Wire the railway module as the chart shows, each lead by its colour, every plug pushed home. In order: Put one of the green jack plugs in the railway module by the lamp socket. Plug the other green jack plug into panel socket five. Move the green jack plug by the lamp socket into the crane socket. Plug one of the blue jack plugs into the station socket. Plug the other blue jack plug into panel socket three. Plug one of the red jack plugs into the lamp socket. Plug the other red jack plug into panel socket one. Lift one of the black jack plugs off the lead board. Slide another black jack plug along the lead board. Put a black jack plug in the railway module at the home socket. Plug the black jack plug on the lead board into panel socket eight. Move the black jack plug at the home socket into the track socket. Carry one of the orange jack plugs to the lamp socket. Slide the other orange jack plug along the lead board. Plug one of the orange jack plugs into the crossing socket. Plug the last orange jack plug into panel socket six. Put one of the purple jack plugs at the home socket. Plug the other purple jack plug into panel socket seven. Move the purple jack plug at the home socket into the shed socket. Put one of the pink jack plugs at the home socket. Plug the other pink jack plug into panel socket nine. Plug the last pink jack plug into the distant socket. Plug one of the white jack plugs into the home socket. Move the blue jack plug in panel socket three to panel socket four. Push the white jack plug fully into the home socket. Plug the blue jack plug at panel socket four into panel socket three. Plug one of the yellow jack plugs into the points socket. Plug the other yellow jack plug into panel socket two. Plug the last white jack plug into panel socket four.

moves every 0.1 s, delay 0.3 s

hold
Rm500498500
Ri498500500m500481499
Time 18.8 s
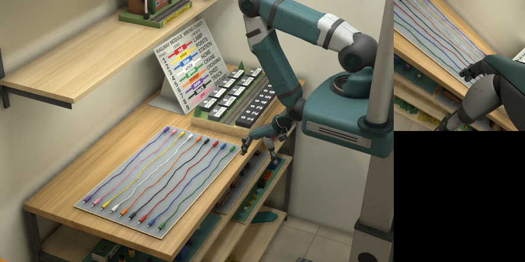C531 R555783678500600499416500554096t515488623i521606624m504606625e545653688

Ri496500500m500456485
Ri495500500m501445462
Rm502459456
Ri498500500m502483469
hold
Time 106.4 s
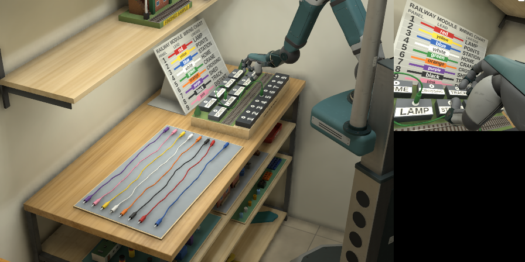C531 R552774810454588507463473589010t518529607i517565608m507543574e617657756

R485523501489508508500
R485529499494503504500
R486532499
R487532498500498500500
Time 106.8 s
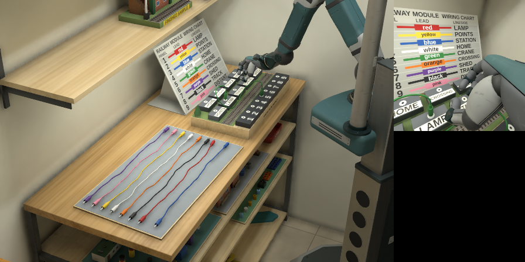C531 R545779811439579496483492598010t518529607i517565608m507543574e611663761

R487531497500498500500
R487524497500498500500
R488515497500498500500
R488508497500498500500
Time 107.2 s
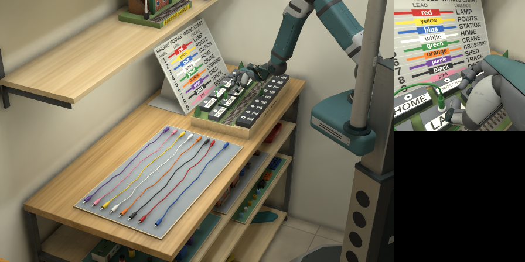C531 R539792810438578493483495598010t518529607i517565608m507543574e602673766

R490505497500498500500
R493503499
hold
hold
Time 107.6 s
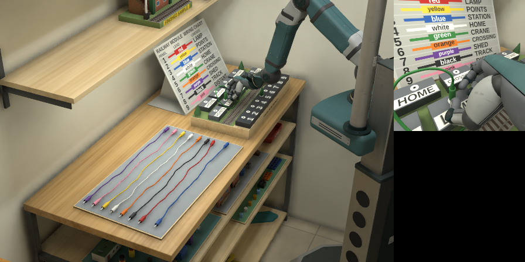C531 R534798809438578491480496598010t518529607i517565608m507543574e598678767

hold
Rt500505500i501495500
hold
Ri501495500
Ri500495500
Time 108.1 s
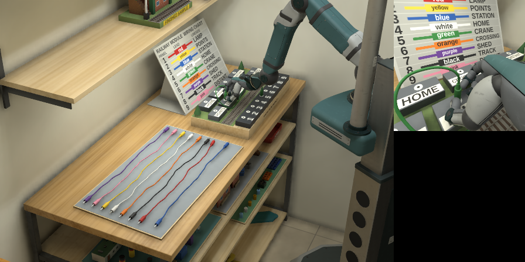C531 R533798809438578491480496598010t518529607i517565608m507543574e598678767

Ri500495500
Rt500496500i501495500
Rt500499499i500498499
Rt501504497i501497497m500500498
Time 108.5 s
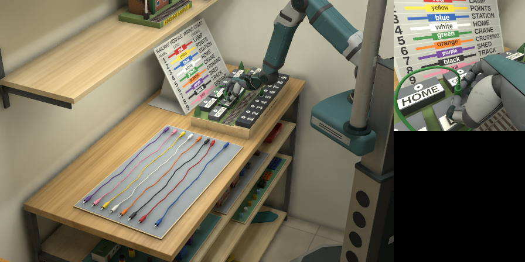C531 R533798809438578491480495598002t518534607i518558608m507543574e598678767

Rt501508497i501495496m500500497
Ri501494496m500500497
Rt500507497i501492496m500500497
Rm500500497
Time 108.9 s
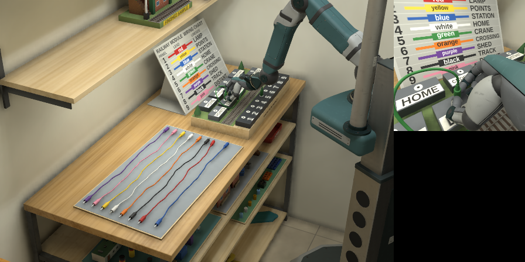C531 R533798809438578491480496598002t518533606i519556608m507543573e598678767

Rm500500497
Rm500500497
R500499500
R500496500m500500497
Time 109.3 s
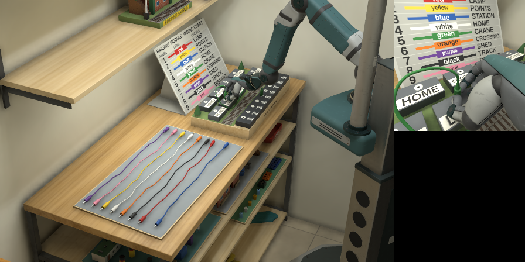C531 R533798809438578491480495598001t518534606i518556608m507543568e598678767

R500494500
R500492500
R500489500m500501498
R501485500
R501479501
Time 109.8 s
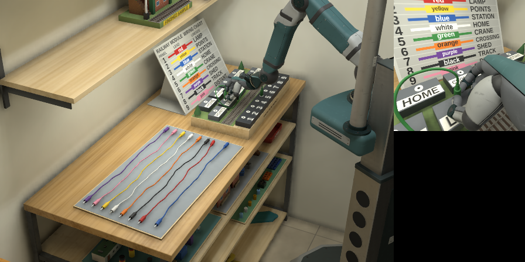C531 R533797809438578491480495598001t518534606i518556608m507543565e598677766

R501473502
R505464507499502500500
R511453515497504499500
R519453526497507498500
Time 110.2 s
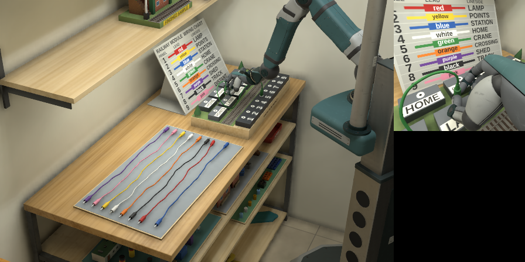C531 R533790809438578491480495598001t518534606i518556608m507544563e602670763

R528464538497510498500
R534480547498512499500
R536492551499512500500
R538501553500512500500
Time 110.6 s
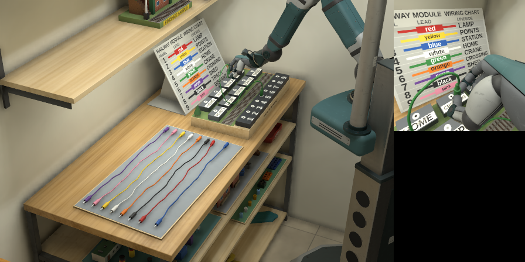C531 R539772817438579493487499599001t518534606i518556608m507544563e614659759

R539508553500512500500
R536517548500510499500
R529525539501508500500
R520530527501505500500
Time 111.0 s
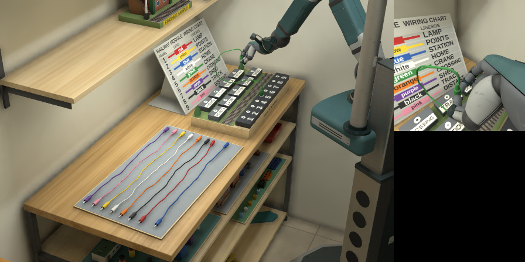C531 R553769838438579502505501600001t518534606i518556608m507544563e620661766

R511531514501503500500
R506530506
R503530502
R502523501
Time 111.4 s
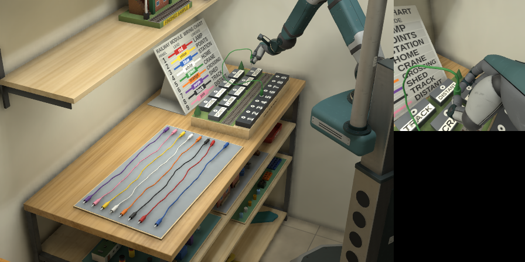C531 R563779852439579509515500599001t518534606i518556608m507544563e619669776

R501512500
hold
hold
hold
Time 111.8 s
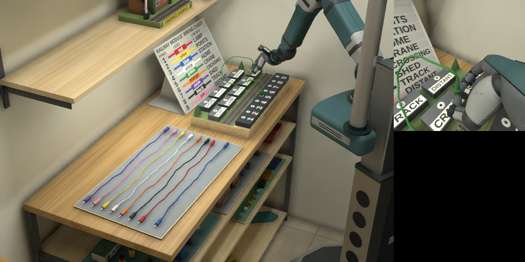C531 R564790853439579509515500599001t518534606i518556608m507544563e617675780

hold
R493503501501499501500
R485506503503498502500
R480507504504497502500
R481507503504497502500
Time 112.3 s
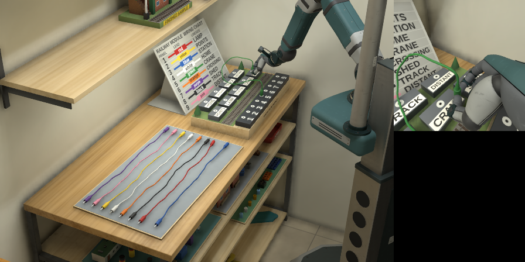C531 R563790853439578510515499599001t518534606i518556608m507544563e617676781

R487507502503498502500
R493508501502499502500
R497507500
R499506500
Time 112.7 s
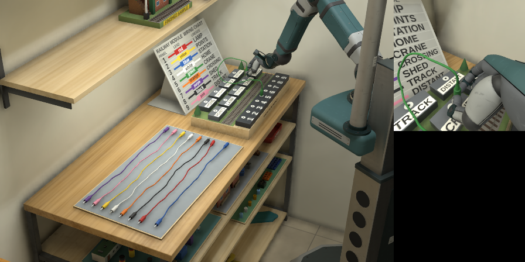C531 R556793854437577511511495599001t518534606i518556608m507544563e613681783

R500505500
R501504500
R501503500
hold
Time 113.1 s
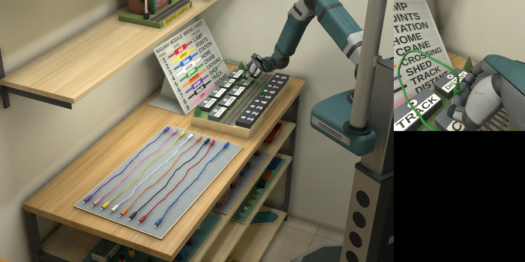C531 R555796854436576512511494599001t518534606i518556608m507544563e612683784

hold
hold
hold
R500501501
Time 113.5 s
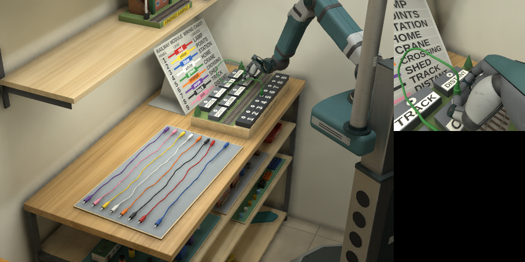C531 R555797854436576512511494599001t518534606i518556608m507544563e611684784

R499502501
hold
R500502500
hold
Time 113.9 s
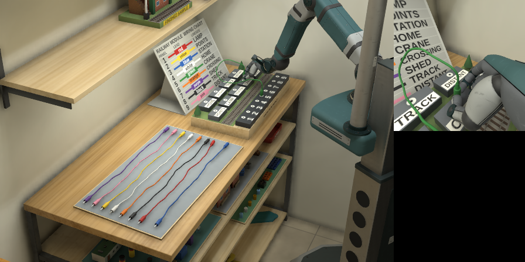C531 R555797854436576512511494599001t518534606i518556608m507544563e611684784

hold
hold
Rt500509495i502490494m500501500
Rt501515492i504485490m500501501
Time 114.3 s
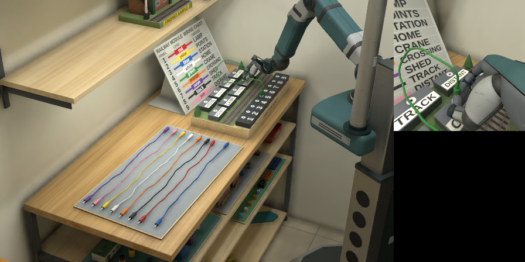C531 R555797854436576512511494599001t518534606i518556608m507544563e611684784

R500503500t501518489i504482487
R500505500t501519489i504481487
R500507500m500500499
R500507499
R499507498
R499508497
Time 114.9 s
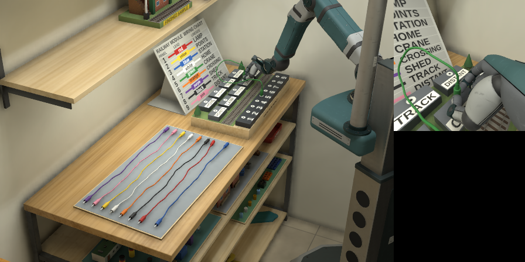C531 R555798854436576512511494599002t518534606i519556608m507545564e611685784

R499508498
R498508499
R498508500
R499508501
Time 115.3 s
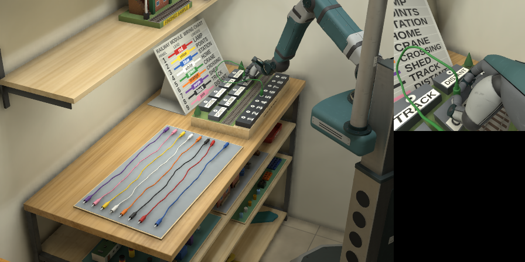C531 R555799854435575512511493599002t518534606i519556608m507545563e611685785

R500509501
R501509500
R501510499
R501510498
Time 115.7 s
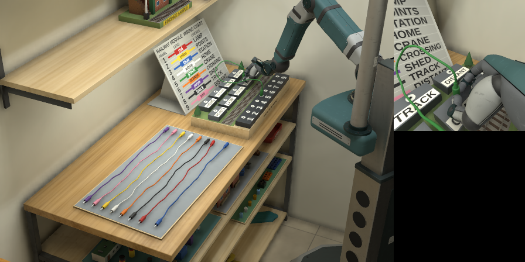C531 R555799854435575512511493599001t518534606i519556608m507545563e611686785

R499509497
R498507497
R498507498
R499507499
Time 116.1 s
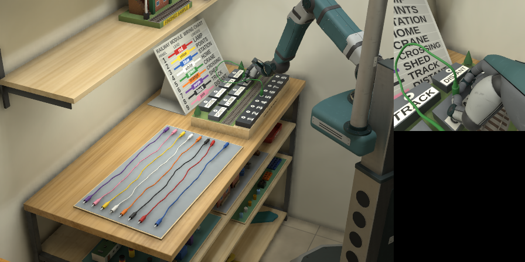C531 R556800854435575512511493599001t518535606i519556608m507545563e611687785

R499504500
R499502500
R499501500
hold
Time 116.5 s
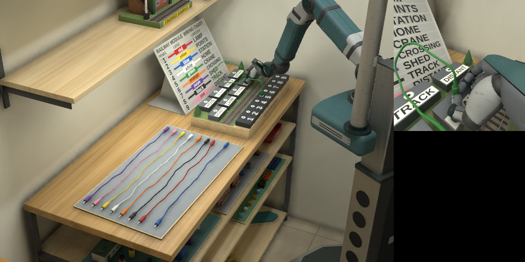C531 R556801854435575512511494599001t518535606i519556608m507545563e611687785

hold
Rt501510495i502489494
R499501500t501500500i500499500
R498500500t500498500i499502500
R499498500t500495500i499504500
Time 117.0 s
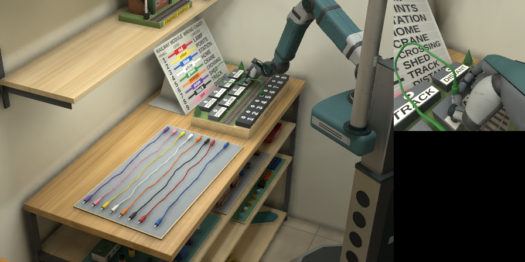C531 R556800854435575512511494599001t518535606i519556608m507545563e611686785

R503494500t500492501i499510500m500499503
R509488499500501500500t500495501i499509499m500499507
R513483498500502500500t500499500i499505499m500498507
R515479498500502500500i499500500m499499507
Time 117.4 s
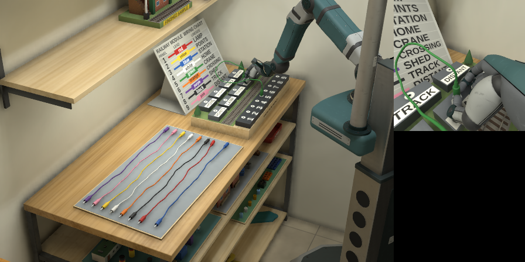C531 R556800854436576512511494599008t518530606i519561609m507545563e611686785

R519470498500503500500i500499500m499500505
R524461497500503500500i500499500
R523455492500502499500
R517454485500500497500m500500501
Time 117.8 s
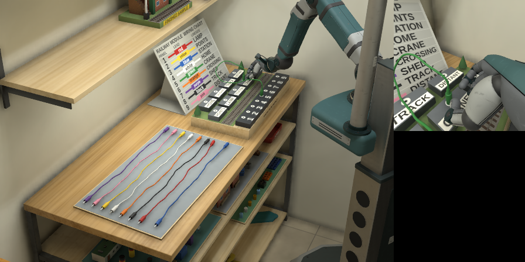C531 R561792853436576514514494599011t518529606i517566608m506543571e616677781

R504457471500495494500
R491463457500489492500
R482474446500485490500
R478485440500483490500
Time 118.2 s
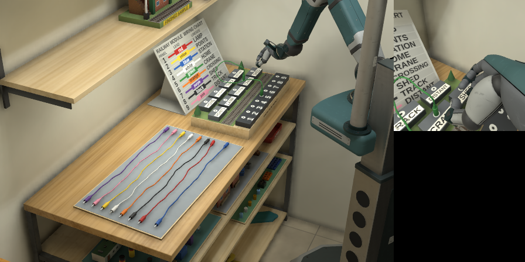C531 R569774849438577515515493599011t518529606i518565608m506543574e624661769

R475494437500481489500
R474499437501479489500
R474504436502478489500
R474508435502478490500
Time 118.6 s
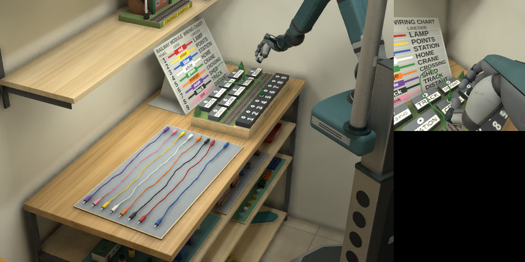C531 R563765826447585503493492599010t518529606i518565608m506543574e627652754

R474511435502478490500
R474514436502477491500
R475517436502477491500
R475520437503476491500
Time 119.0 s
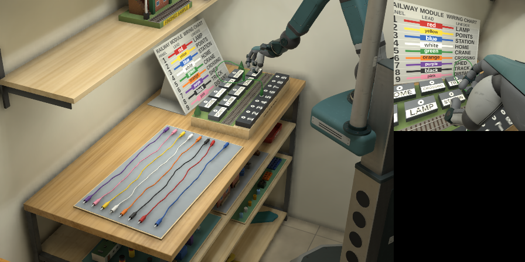C531 R554767801461592492463492592010t518529606i518565608m506543574e625649746

R475521437503476492500
R475522437503476492500
R477526440503477493500
R479532446503480494500
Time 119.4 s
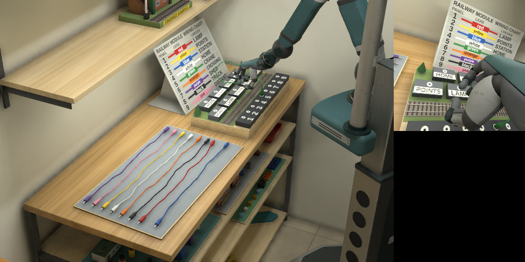C531 R546774776477596486434495575010t518529606i518565608m506543574e618651741

R484537459502485496500
R488540471501490498500
R492543480500494500500
R494541485
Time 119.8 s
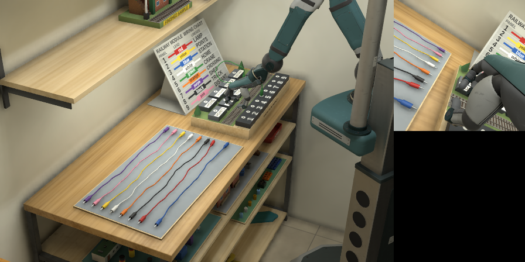C531 R538786755491599486415500552010t518529606i518565608m506543574e605657738

R497527491
R499510496500499500500
hold
hold
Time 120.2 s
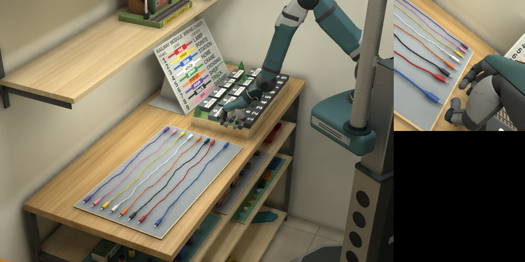C531 R535803748493599486411500545010t518529606i518565608m506543574e592668738

R496510494500499500500
R492520489500497500500
R492524489500497500500
R494521492
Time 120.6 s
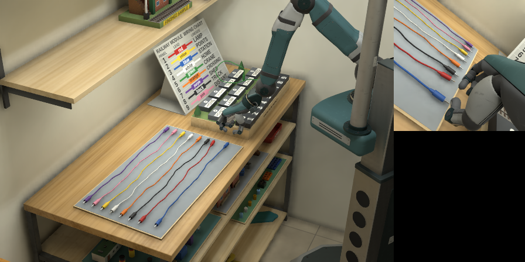C531 R535803747493599486411500545010t518529606i518565608m506543574e591669738

R497517495500499501500
R499514498
R500508499
hold
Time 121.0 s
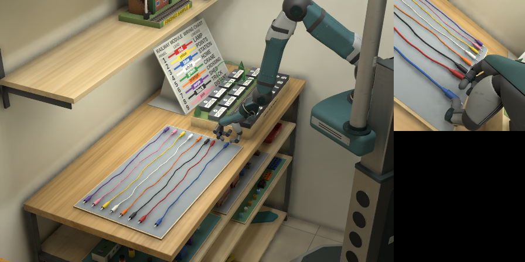C531 R532813743494599486409500542010t518529606i518565608m506543574e584677737

R501500500
hold
Rt500505500i501495500
hold
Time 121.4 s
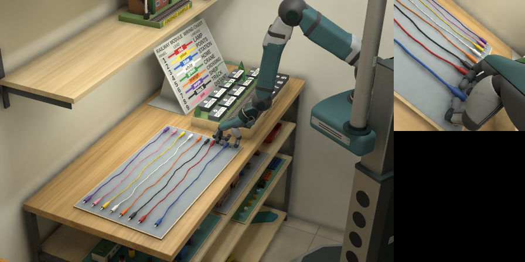C531 R532816743493599486409500541010t518529606i518565608m506543574e583679738

Ri501495500
Ri500495500
Ri500495500
Rt500501500i500495500
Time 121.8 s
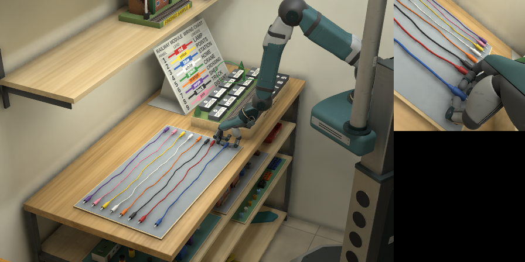C531 R532816743493599486409500541005t518533606i518561608m506543574e583679738

Rt500499499i500499499
Rm500500499
R500500500501498499500t500501499i500498499m500500498
R499500500507490498500t500502500m500500497
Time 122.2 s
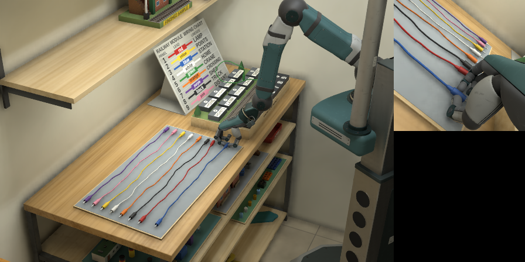C531 R532816743493599486409500541002t518533606i518557609m506543574e583679738

R499500500513481496500
R499500499517477496500
R499500499517475497500
R500501499518475498500
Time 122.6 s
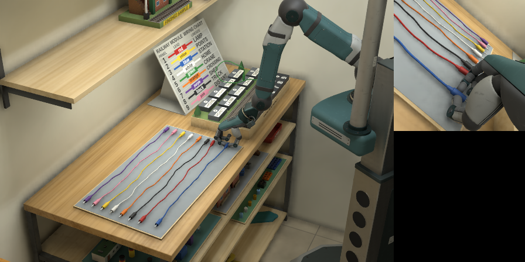C531 R532816743496600492405499532002t518533606i518557608m506543571e583678737

R500501500518476499500
R500501499519476502500
R500501499519477504500
R501501499520478506500
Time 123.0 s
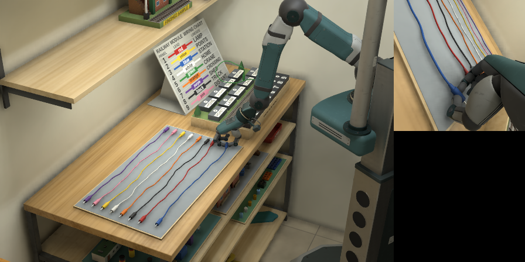C531 R531816744499599517400500497002t518533606i518557608m506543571e583678735

R501501499521479507500
R501501499521480509500
R501502499521482511500
R501502499521484513500
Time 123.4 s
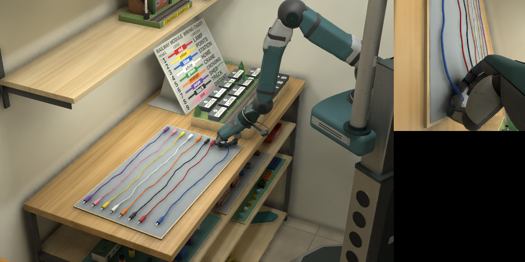C531 R531815745483590541406499465002t518533606i519557608m506543571e581680734

R501502499520486513500
R501501500518489513500
R502501500515492512500
R501501500509495508500
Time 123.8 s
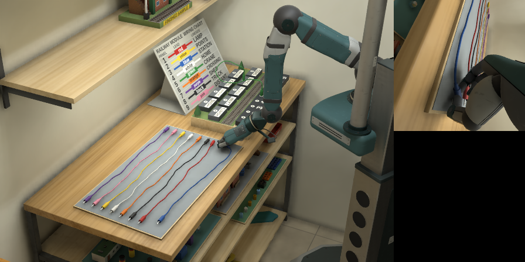C531 R530814745458570558418499442002t518533606i518557608m506543571e576688733

R501501500504498504500
hold
hold
hold
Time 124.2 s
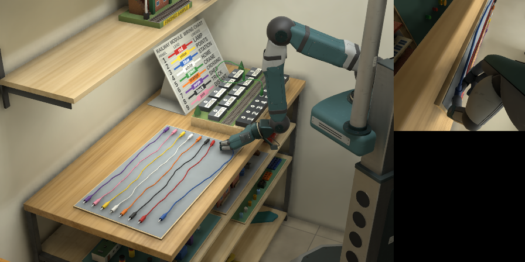C531 R530814745444552565425500434002t518533606i518557608m506543571e573695732

hold
hold
hold
hold
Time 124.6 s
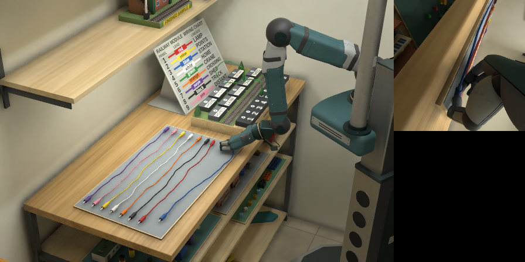C531 R530814745444551565425500434002t517534606i518557608m506543571e573695733

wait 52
R500492500t501502499
R500483501t501505498i501495497m500500498
R501478501499501500500t501506497i501494497m500500497
R503477504496503500500t501504498i501496498m500500497
